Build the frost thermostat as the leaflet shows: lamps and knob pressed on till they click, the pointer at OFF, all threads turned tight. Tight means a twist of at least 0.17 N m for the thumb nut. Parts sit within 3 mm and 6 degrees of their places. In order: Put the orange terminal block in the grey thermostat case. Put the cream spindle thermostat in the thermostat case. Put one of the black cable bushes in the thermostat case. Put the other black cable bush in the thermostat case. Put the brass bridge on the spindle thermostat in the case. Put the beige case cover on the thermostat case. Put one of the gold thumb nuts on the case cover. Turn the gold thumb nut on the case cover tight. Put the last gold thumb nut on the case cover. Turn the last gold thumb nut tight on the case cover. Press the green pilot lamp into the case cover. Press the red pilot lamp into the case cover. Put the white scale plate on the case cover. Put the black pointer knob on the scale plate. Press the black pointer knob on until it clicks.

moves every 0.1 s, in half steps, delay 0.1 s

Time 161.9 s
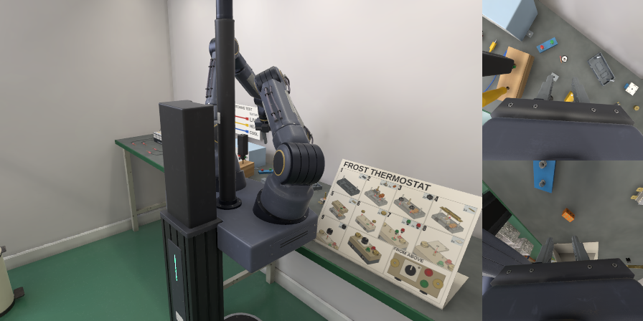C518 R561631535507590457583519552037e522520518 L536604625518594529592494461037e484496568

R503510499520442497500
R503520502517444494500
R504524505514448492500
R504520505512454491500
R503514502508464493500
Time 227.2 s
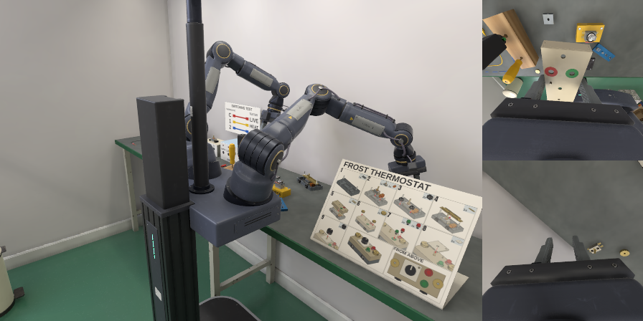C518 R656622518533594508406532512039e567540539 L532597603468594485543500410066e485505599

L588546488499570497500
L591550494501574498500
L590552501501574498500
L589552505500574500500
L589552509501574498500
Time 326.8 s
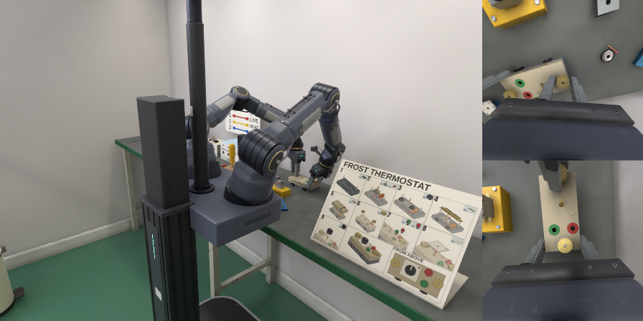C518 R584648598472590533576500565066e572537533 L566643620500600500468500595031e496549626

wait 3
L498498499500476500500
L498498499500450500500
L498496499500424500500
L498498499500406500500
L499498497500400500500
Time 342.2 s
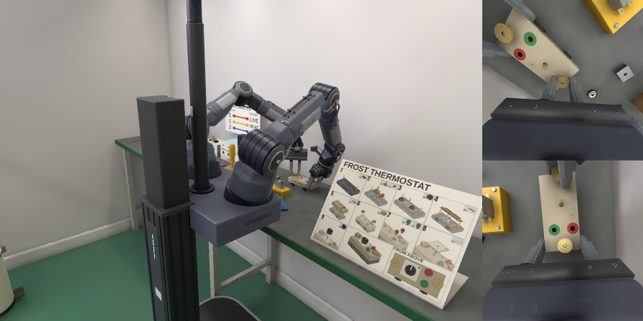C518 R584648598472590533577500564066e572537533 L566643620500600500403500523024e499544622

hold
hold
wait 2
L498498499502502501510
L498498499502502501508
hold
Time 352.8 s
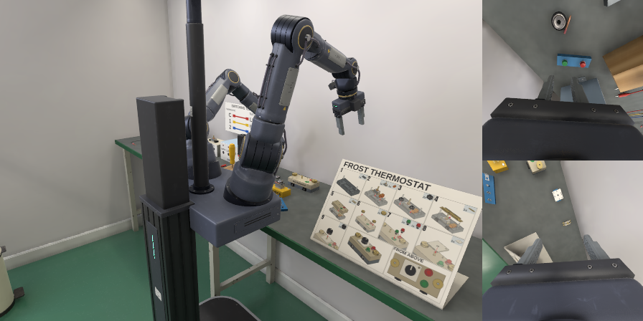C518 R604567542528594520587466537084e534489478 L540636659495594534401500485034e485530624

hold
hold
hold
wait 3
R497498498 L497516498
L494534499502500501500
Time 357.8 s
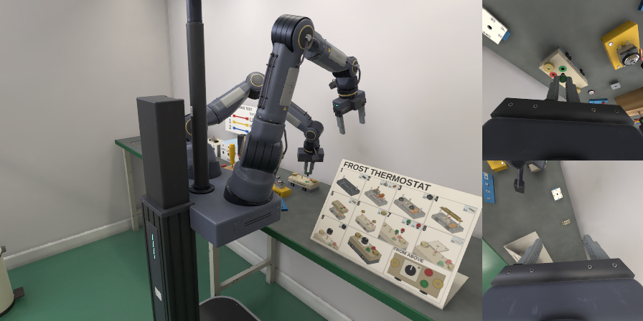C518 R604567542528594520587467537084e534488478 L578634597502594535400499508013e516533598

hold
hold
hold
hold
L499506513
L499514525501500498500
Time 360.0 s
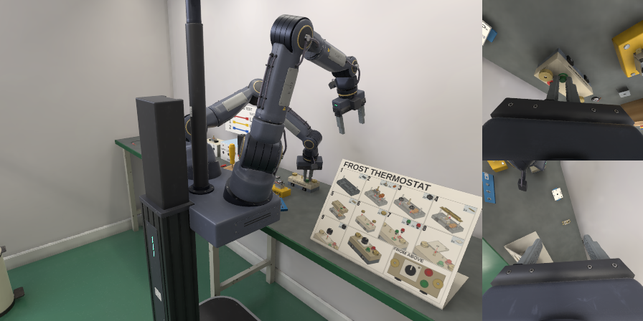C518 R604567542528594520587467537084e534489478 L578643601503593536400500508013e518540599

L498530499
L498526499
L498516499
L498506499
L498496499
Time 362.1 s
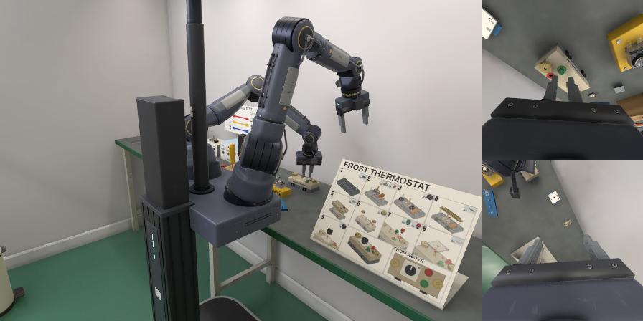C518 R609567546523595520596474513084e536490490 L575635603501595532400502497019e511532602

R532516537517566526500 L437482538487430495505
R527522534515566527500 L435492541488426498500e463490536
R523528532512566528497 L438492548491424500506e466496536
R517534531512568528500 L442494552494424503500e470502531
R510538527510568527500 L449496554495426504500
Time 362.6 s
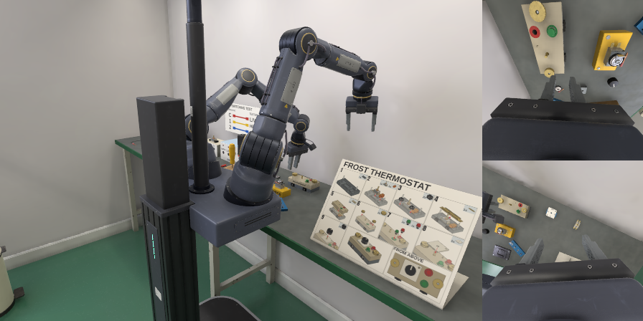C518 R618574556512597521587500450078e545497508 L558631615487598518425502434026e501529611

R505544524509568528500 L453496558497426505500
R499552522507568527500 L454496561500426509504
R493558521505568528500 L448496567500430512500
R489562519504568530496e516536548 L438496575502432513503
R485564519501568531500 L433496581505444512500
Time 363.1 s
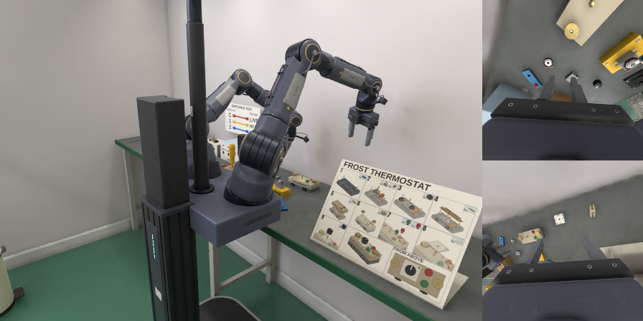C518 R618588563500597524535522409078e550506521 L545630632472596502485497401033e496531618

R483564518499566530495 L435502578504462509500
R482566515498568529500 L441514575503476506500
R481572517497570530500 L452528572502484504500
R478576518495566529500 L473528551
R476584518494566531496 L483522534
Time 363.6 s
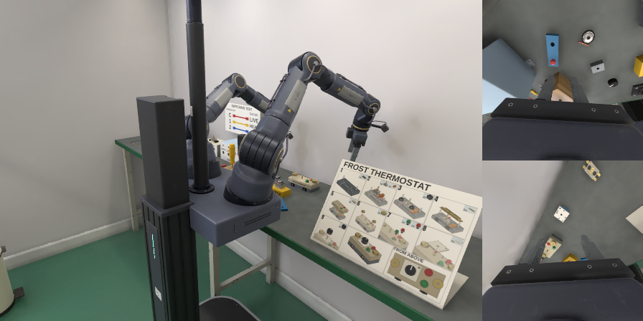C518 R614607568488596525466520408073e555516531 L530634653466594495515500401033e491537625

R473588519493562528500e516560544 L494510515
R476590521492556526500
R493586533494542519500
R511574541496526511500 L499498497
R517550535497512505500
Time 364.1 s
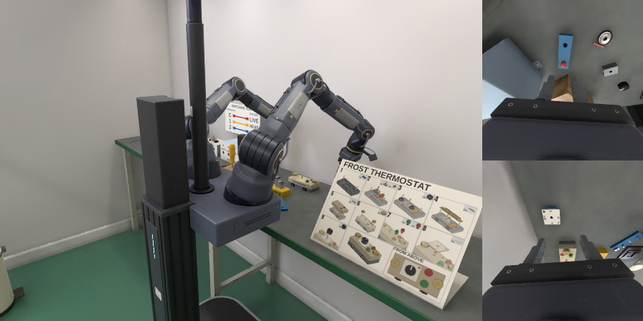C518 R610631576479594527424502435069e561534541 L529636656466594495514500401033e491539625

R515528522
R510510510
hold
hold
hold
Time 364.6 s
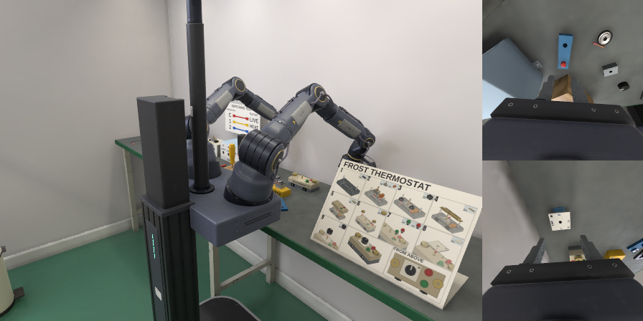C518 R613637581479594527422500438069e563539542 L529636656466594495514500401033e491539625

hold
hold
R501498498 L499498497
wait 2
R499498497
hold
L499502497
L497516498500498500500
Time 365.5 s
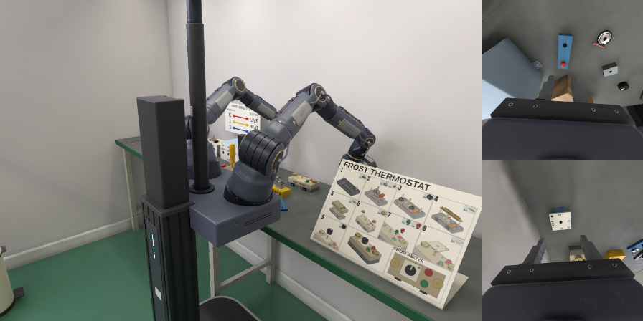C518 R613637581479594527422500438069e563539542 L529637656466594495514500401033e491539625

L495532497
L494546499
L495552497502500501500
L497542498
L498526499
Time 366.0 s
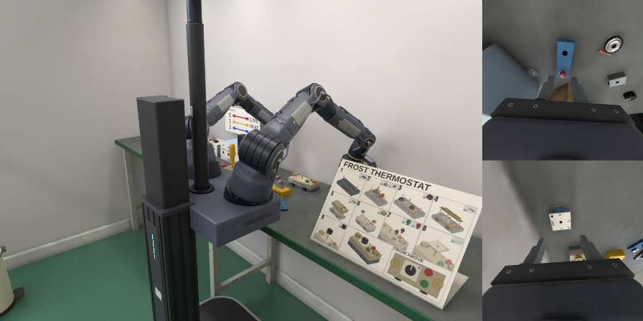C518 R613637581479594527422500438069e563539542 L528648656466594495515500401033e493546627

L498512499
L499502497
hold
L499496497500500500492
L499498497
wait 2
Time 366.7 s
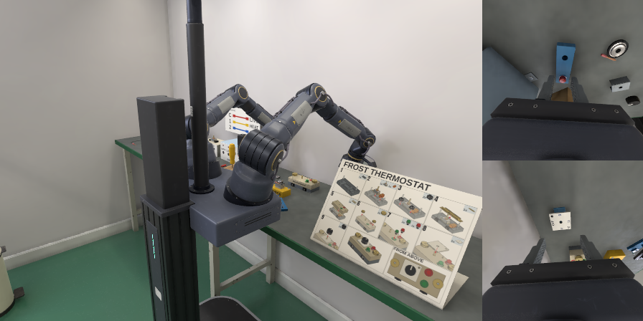C518 R613637581479594527422500438069e563539542 L528650656466594495515500401033e494547627

hold
L498498499500500500492
hold
L499498497500500500493
L499498497
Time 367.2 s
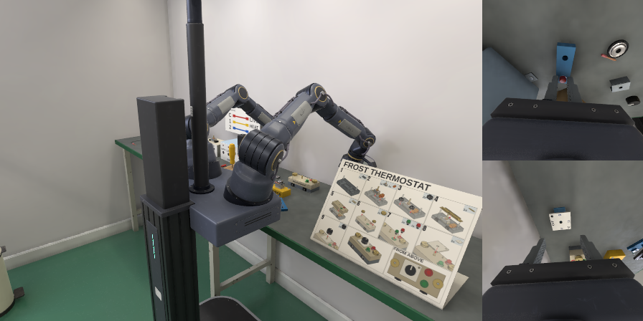C518 R613637581479594527422500438069e563539542 L528650656466594495515500401014e494547627

L499498497501500498494
hold
L498498499500500500500
hold
hold
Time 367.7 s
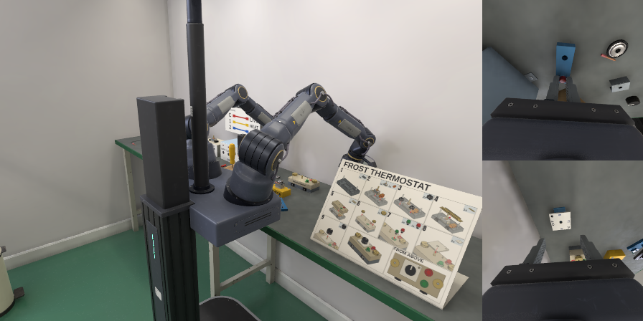C518 R613637581479594527422500438069e563539542 L528650656466594495515500401013e494547627

L499478497
L499458497e489480499
L503436490500494500500e487468495
L507424479500484500500e490460490
L524436449500460500500
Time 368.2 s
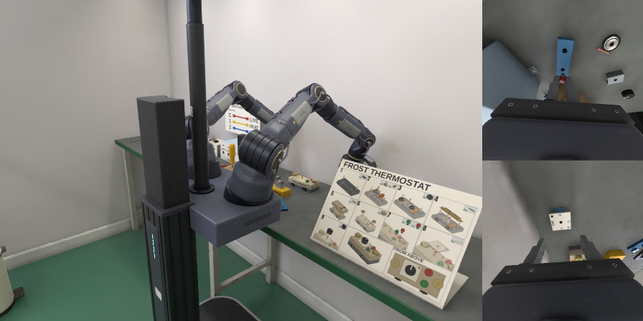C518 R613637581479594527422500438069e563539542 L528640655466594494519500402013e491539626

L539456423500438500500
L551472411500426500500
L557482413498424499500
L566490418498424499500
L571494423498424499500
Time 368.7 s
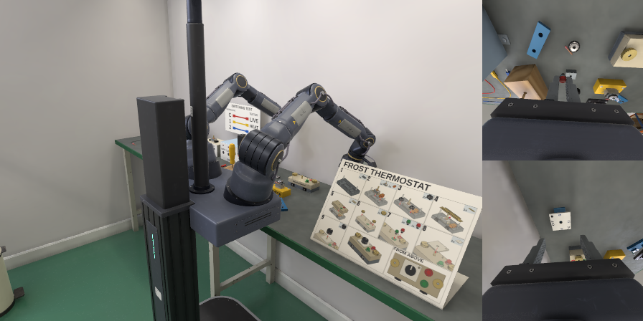C518 R613637581479594527422500438069e563539542 L541631634476594476571500430013e495534620

L578496425498422499500
L577498429500424500500
L578498432500424500500
L582498434501422498500
L585492447501424498500
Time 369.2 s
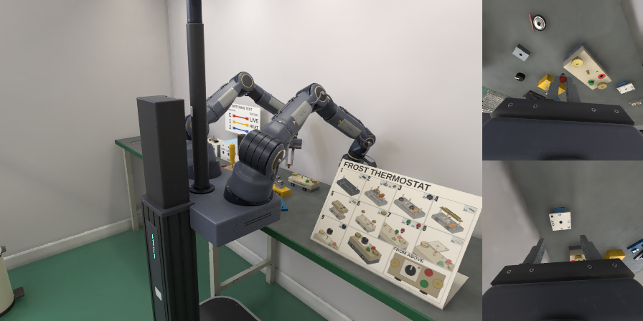C518 R613637581479594527422500438069e563539542 L563630615498594466600501495013e502532613

L587488460498424499500
L574502475498428499500e525506477
L553518489501436498500
L530524496501452498500
L510524499501470498500
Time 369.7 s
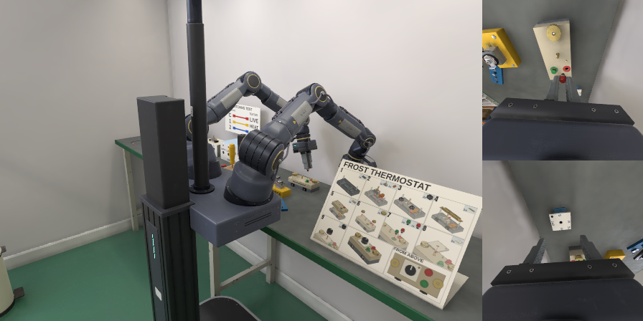C518 R613637581479594527422500438069e563539542 L582632607520594472582500557013e509532606

L500516500500486500500
hold
hold
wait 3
L496498500
hold
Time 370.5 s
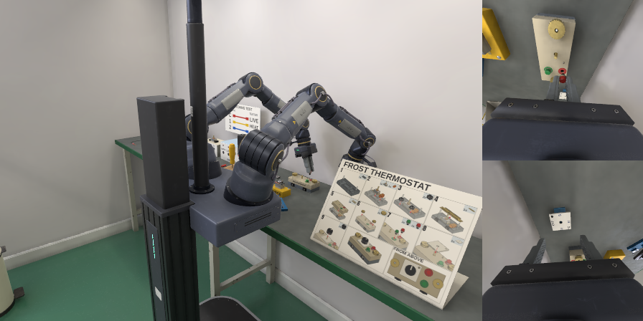C518 R613637581479594527422500438069e563539542 L583635607522594474576500565013e509532606

L498498499
hold
hold
L506506490
L512514479
L510522483501500498500
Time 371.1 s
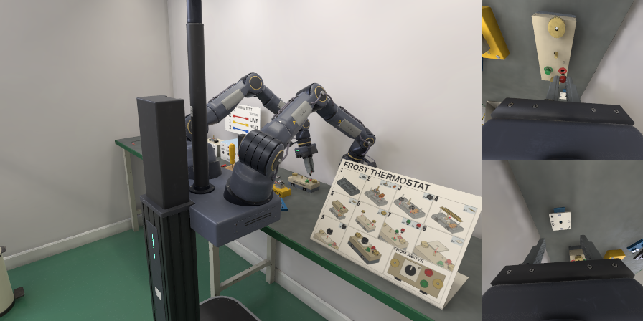C518 R613637581479594527422500438069e563539542 L584636605522594474576500565013e511533605

L504526493
L498520499
L498510499
L498506499
L498504499
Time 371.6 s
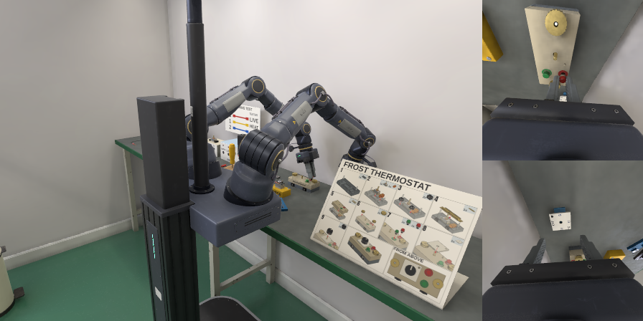C518 R613637581479594527422500438069e563539542 L585641604523594474576500565013e512536605

L498502499
hold
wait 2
L498506499
L498512499
L498516499
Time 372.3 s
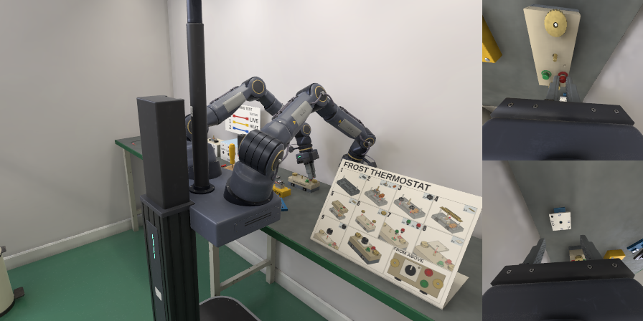C518 R613637581479594527422500438069e563539542 L585643605523594474576500565013e513537605

L498518499
L498526499
L498530499
L497532498
L498528499
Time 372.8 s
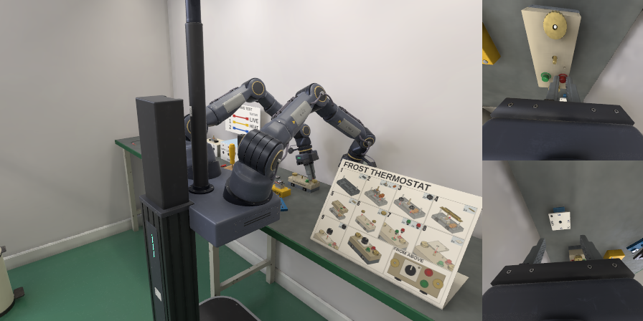C518 R613637581479594527422500438069e563540542 L585643605523594474576499565014e513539606

L498518499
L497506498
L498498499
L498490499
L498488499
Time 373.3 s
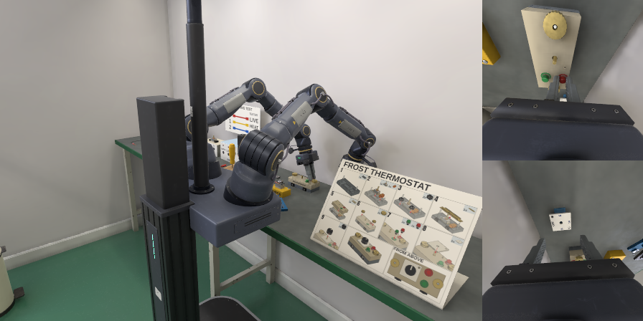C518 R613637581479594527422500438069e563540542 L585644605523594474576500565013e513538605

hold
L497492498
hold
hold
R498516499 L498500499500500500504
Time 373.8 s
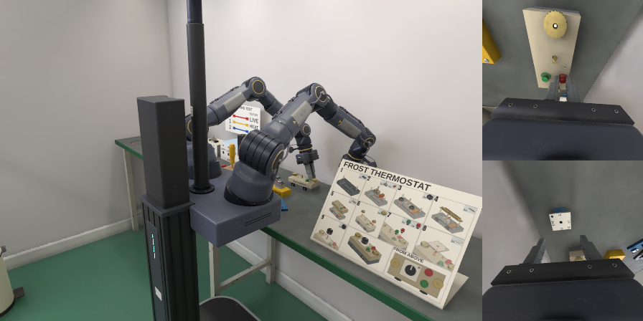C518 R613637581479594527422500438069e563539542 L585642605523594474576499565013e512537605

R501534498500498500500 L498506499500500500510
R501548498 L498504499499500502506
R498554499 L496498500
R498544499 L496480500
R498528499501498498495 L495462501
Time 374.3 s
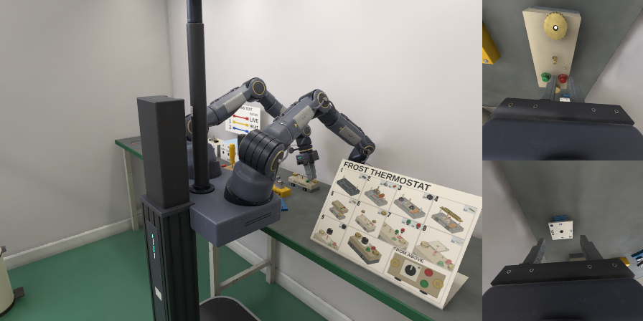C518 R614648581478594526422500437069e567547543 L585643605522594474576500565023e512537605

R498514499 L479442509504496500500
L454436520511490501506
L430438534515486502500
L415448544517484503509
R498498499500500500495 L411454546518482501500
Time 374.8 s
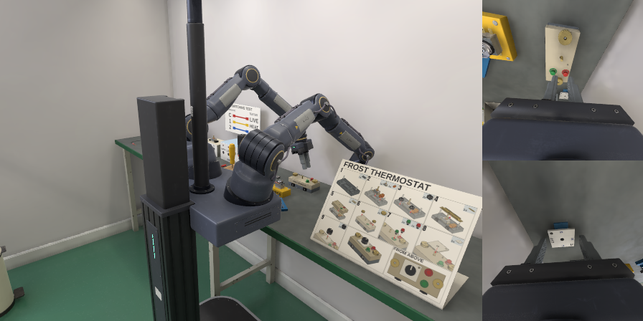C518 R614651581479594527423500436064e567548543 L573628611524596484570495571022e501518601

L410454545520482502503
R499498497500502500495 L410454545520482502500e439442477
L411454546519482499503
R498498499500500500495 L409452547519482499500
L410452545519482499503
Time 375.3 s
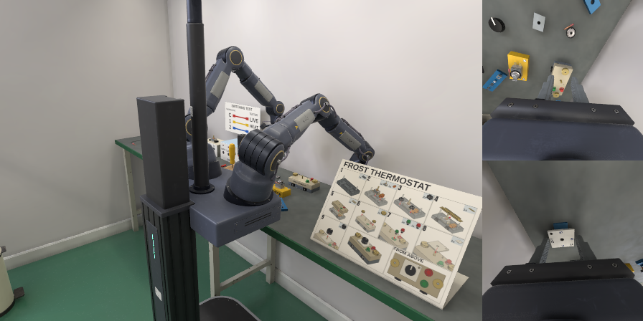C518 R614651581478594527422500437049e567548543 L549615624525597505557481580034e483501594

R498498499500500500495 L415454544519482499500
L422458540517482498500
L442470529513488498500
L462480518507492500500
R501498498500500500495 L484490507504496500500
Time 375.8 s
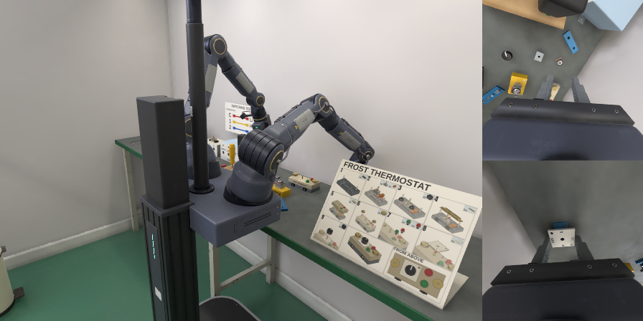C518 R613651581478594526423500437047e567549543 L529605634525594523545468584037e469494587

Re498506503 L495496501
L498500499
hold
R497500498501500498504
hold
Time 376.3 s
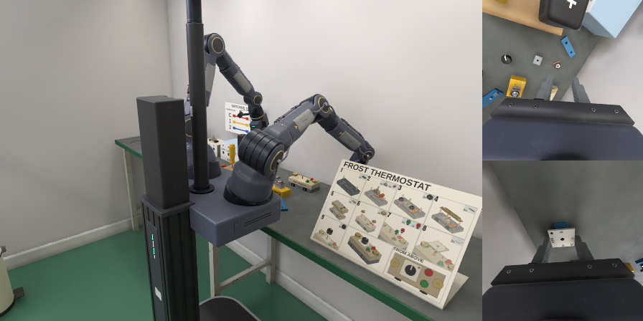C518 R614651581478594526423500437047e567549543 L528604635524594524544467584037e469493587

R498488499
R500468500
R496446500
R486428501
R464428507
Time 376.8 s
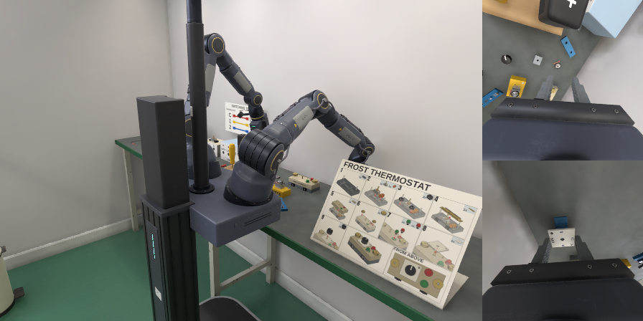C518 R613643581479594527422501437047e564541543 L528604635524594524544467584037e469493587

R430444518499498502500e443444511
R411464530e436458519
R414474545e438472520
R422482559502498501500e446488522
R427490571
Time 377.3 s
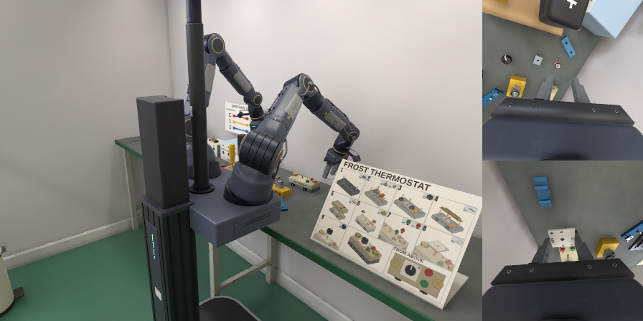C518 R594631590478594526423500436047e548530547 L528604635524594524544467584037e469494587

R431504573
R435520564
R452530544
R472534521
R493526505
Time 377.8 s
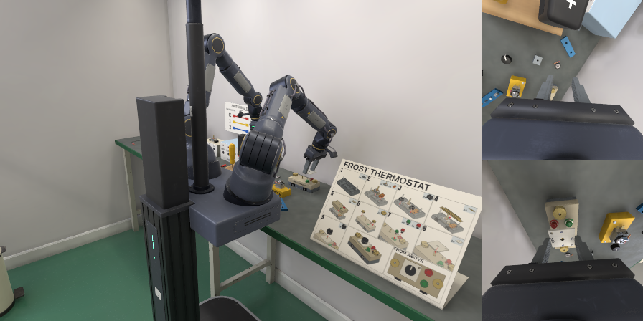C518 R578635606478594526423500436047e540535553 L528604635524594524544467584037e469493587

hold
hold
hold
hold
R490498510
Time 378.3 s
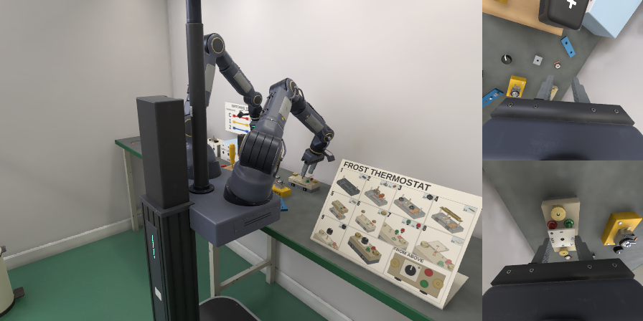C518 R578638606478594527423500436047e540535553 L528604635524594524544467584037e469493587

R480500523499498502500
R479506525
R485508519e490520513
R490508510
R496506502
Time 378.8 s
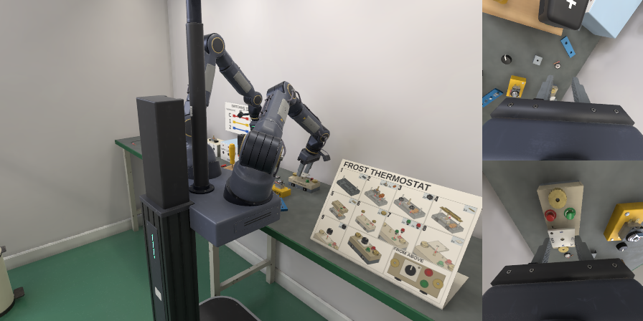C518 R573639612477594526424499435047e538539556 L528604635524594524544467584037e470493587

R499506497
R500506496
hold
R499500497
hold
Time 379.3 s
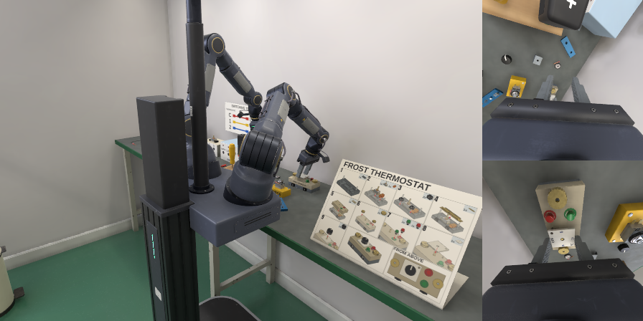C518 R573641612477594526424499435047e538540556 L528604635524594524544467584037e470493587

hold
R499506497
R499512497
R499512497
R499508497
R499504497
hold
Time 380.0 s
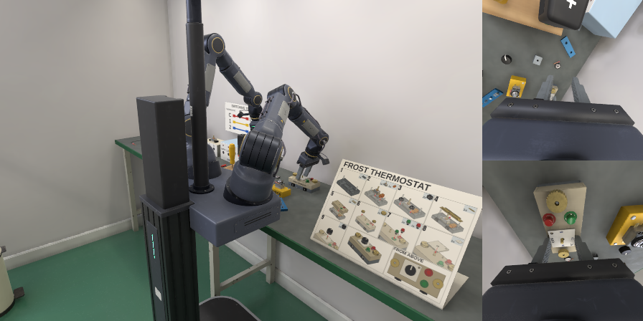C518 R573644612477594526424499435047e538541556 L528604635524594524544467584037e470493587

L499498497
hold
R499500497500500500511
hold
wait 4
R501498498 L499500495500500500503
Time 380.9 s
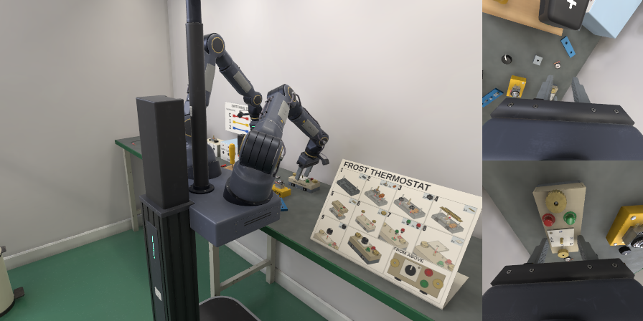C518 R573644612477594526424499435058e538541556 L528604635524594524544467584037e470493587

R501484498 L495510485498500503500
R502466497 L491522472495500504505
R511448485499500497500 L485538450491500508500
R523440472500500493500 L480552434489500512503
R544452451500502488500 L478560425488500514500
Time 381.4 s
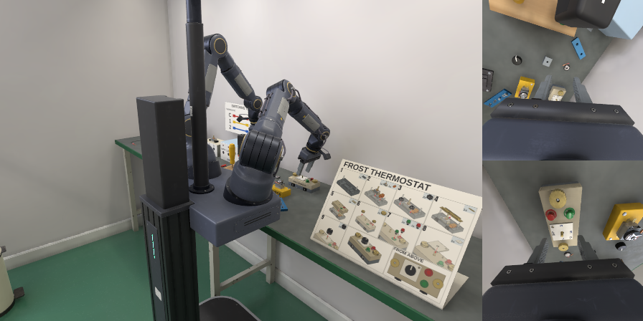C518 R576634609479594526424501435058e537534553 L525613625518597518546475586045e474494586

R560474431498502483500e498468483 L476564422488500514504
R569484424496502479500 L475566419485500514500
R569484424497502477500 L476566422485500514500
R570484422499504478500 L478568437486500513500
R571484421498504480500 L484566452487500511500
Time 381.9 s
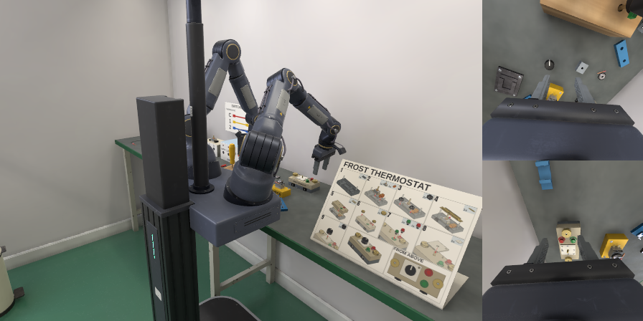C518 R594628589498597525424515437058e538525547 L519631605505600505548493588049e489501586

R569484424496502479500 L490552473491500508500
R569484424496502479500e512484484 L495536488494500506500
R567482423496502479500e514486483 L498516496
R567482423497502477500e519486479
R563484430498502480500e522486478
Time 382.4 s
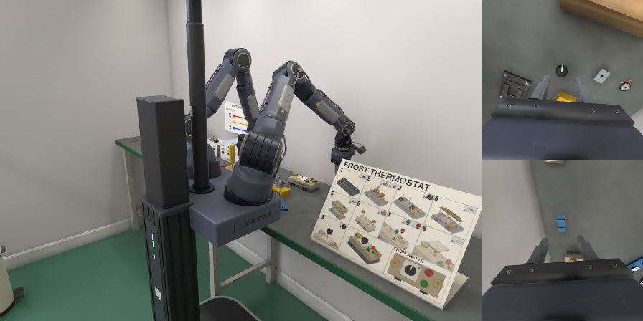C518 R613624569518596521427527438058e543519541 L517640602500600500548500588049e496507590

R557486436498504483500e523490481
R541488452498502487500
R527490469499502490500
R511496485
R501498494
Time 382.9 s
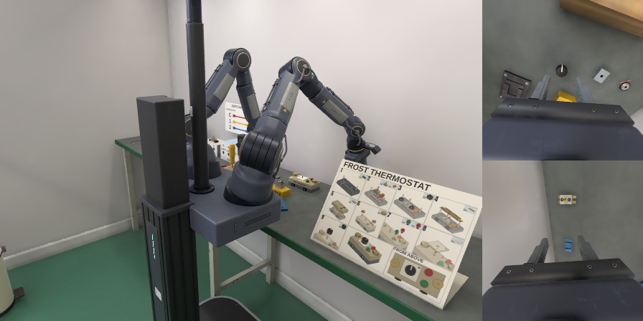C518 R624622558528594520429534439058e547517537 L517640602500600500548500588049e496507590

hold
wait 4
R497500501
hold
hold
hold
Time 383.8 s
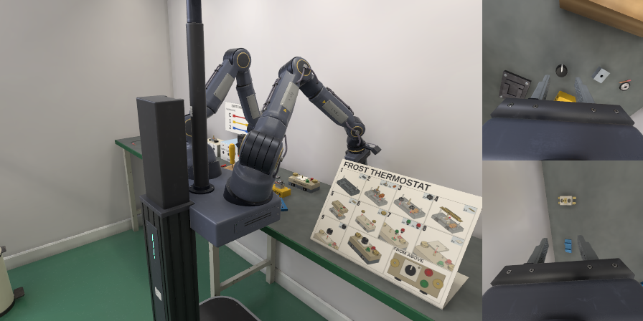C518 R623622558528594520429534439058e547517537 L517640602500600500548499588049e496507590

L497516498500502500500
L497534498
L498550496499502502500
L498552496
L497542498
